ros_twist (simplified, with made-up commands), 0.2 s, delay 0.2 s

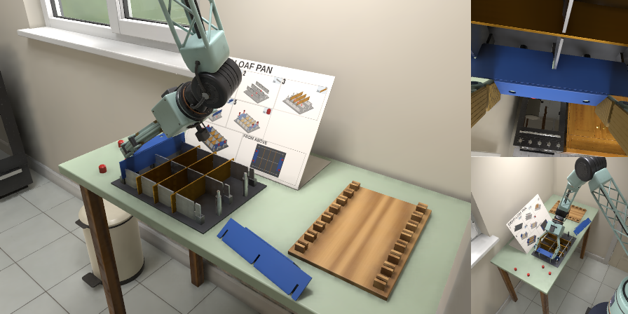R 695 -12 84, 0 77 -64, -100 0 0, 135. Base. Camera 106 -791 542, 69 55 -47, 62 -78 -1

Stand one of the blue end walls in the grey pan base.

twist: {linear: {x: -0.001, y: 0.000, z: -0.027}, angular: {x: 0.00, y: 0.00, z: 0.00}}
gripper: {position: 0.120}
cmd_vel: {linear: {x: 0.000, y: 0.000}, angular: {z: 0.00}}
